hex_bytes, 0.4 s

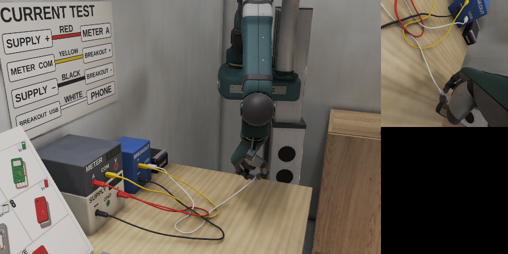R 182 457 875, 54 84 8, -64 35 68, 2, tips 18 35 106, 19 58 107, 6 45 63. Base. Camera 1330, 0 33 94, 100 0 0

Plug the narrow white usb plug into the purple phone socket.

7A598064491F74B31DFFF8098197F08127D67E9800800800800800800
